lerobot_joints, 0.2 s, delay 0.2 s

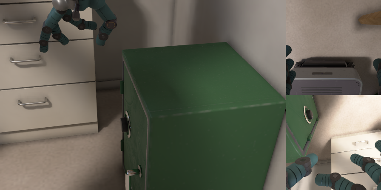R joints 85 49 2 127 -14 -32 -108, 153 -662 638, 20 -24 -95, 81 58 2, 84, tips 0 -55 232, 37 116 235, 0 57 235, -37 -31 201. L joints -29 94 -19 89 12 8 107, 546 -76 503, 0 0 -100, 0 -100 0, 202, tips 0 120 232, 37 -117 234, 0 -117 234, -37 -117 234. Torso joints 133. Camera -555 145 1100, 43 -73 -53, -85 -53 3
{"right_j1.pos": 85.3, "right_j2.pos": 49.1, "right_j3.pos": 1.8, "right_j4.pos": 127.2, "right_j5.pos": -13.6, "right_j6.pos": -32.4, "right_j7.pos": -108.2, "right_grip.pos": 41, "right_thumb_x.pos": 0.0, "right_thumb_y.pos": -55.0, "right_thumb_z.pos": 232.2, "right_index_x.pos": 36.8, "right_index_y.pos": 116.4, "right_index_z.pos": 234.7, "right_middle_x.pos": 0.0, "right_middle_y.pos": 57.0, "right_middle_z.pos": 234.6, "right_ring_x.pos": -36.8, "right_ring_y.pos": -30.9, "right_ring_z.pos": 201.0, "left_j1.pos": -29.5, "left_j2.pos": 93.7, "left_j3.pos": -19.0, "left_j4.pos": 88.5, "left_j5.pos": 11.9, "left_j6.pos": 7.8, "left_j7.pos": 107.2, "left_grip.pos": 100, "left_thumb_x.pos": 0.0, "left_thumb_y.pos": 119.5, "left_thumb_z.pos": 231.8, "left_index_x.pos": 36.8, "left_index_y.pos": -116.9, "left_index_z.pos": 234.5, "left_middle_x.pos": 0.0, "left_middle_y.pos": -116.9, "left_middle_z.pos": 234.5, "left_ring_x.pos": -36.8, "left_ring_y.pos": -116.9, "left_ring_z.pos": 234.5, "t1.pos": 133.0}

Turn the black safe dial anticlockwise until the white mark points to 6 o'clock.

{"right_j1.pos": 87.0, "right_j2.pos": 56.4, "right_j3.pos": 6.4, "right_j4.pos": 129.9, "right_j5.pos": -4.2, "right_j6.pos": -49.7, "right_j7.pos": -97.8, "right_grip.pos": 41, "right_thumb_x.pos": 0.0, "right_thumb_y.pos": -54.6, "right_thumb_z.pos": 232.1, "right_index_x.pos": 36.8, "right_index_y.pos": 116.3, "right_index_z.pos": 234.7, "right_middle_x.pos": 0.0, "right_middle_y.pos": 57.3, "right_middle_z.pos": 234.8, "right_ring_x.pos": -36.9, "right_ring_y.pos": -34.1, "right_ring_z.pos": 192.9, "left_j1.pos": -29.5, "left_j2.pos": 93.6, "left_j3.pos": -19.0, "left_j4.pos": 88.5, "left_j5.pos": 11.9, "left_j6.pos": 7.8, "left_j7.pos": 107.2, "left_grip.pos": 100, "left_thumb_x.pos": 0.0, "left_thumb_y.pos": 119.5, "left_thumb_z.pos": 231.8, "left_index_x.pos": 36.8, "left_index_y.pos": -116.9, "left_index_z.pos": 234.5, "left_middle_x.pos": 0.0, "left_middle_y.pos": -116.9, "left_middle_z.pos": 234.5, "left_ring_x.pos": -36.8, "left_ring_y.pos": -116.9, "left_ring_z.pos": 234.5, "t1.pos": 132.5}
